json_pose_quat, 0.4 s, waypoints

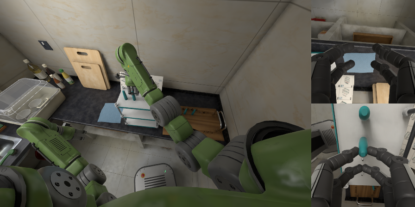R 568 50 395, -1 0 -100, 98 -21 -1, 10, tips 18 -13 146, 18 13 147, -18 4 144, -18 -7 144. L 398 434 247, 22 -6 -97, 26 96 0, 32, tips 18 24 146, 18 -24 147, -18 -24 146, -18 24 146. Base. Camera 105 -9 898, 57 -9 -81, -16 -99 0
{"right": {"position": [0.568, 0.050, 0.395], "rotation": [0.005, -0.777, -0.630, 0.003], "gripper": 0.010, "thumb": [0.018, -0.013, 0.146], "index": [0.018, 0.013, 0.147], "middle": [-0.018, 0.004, 0.144], "ring": [-0.018, -0.007, 0.144]}, "left": {"position": [0.398, 0.434, 0.247], "rotation": [0.113, 0.132, 0.985, -0.013], "gripper": 0.032, "thumb": [0.018, 0.024, 0.146], "index": [0.018, -0.024, 0.147], "middle": [-0.018, -0.024, 0.146], "ring": [-0.018, 0.024, 0.146]}, "base": [0.000, 0.000, 0.000]}

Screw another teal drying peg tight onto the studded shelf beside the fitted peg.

{"right": {"position": [0.564, 0.051, 0.395], "rotation": [0.005, -0.850, -0.526, 0.003], "gripper": 0.000, "thumb": [0.018, -0.006, 0.143], "index": [0.021, 0.004, 0.143], "middle": [-0.018, 0.002, 0.143], "ring": [-0.018, -0.004, 0.143]}, "left": {"rotation": [0.115, 0.132, 0.985, -0.011], "middle": [-0.018, -0.023, 0.146], "ring": [-0.018, 0.023, 0.146]}}
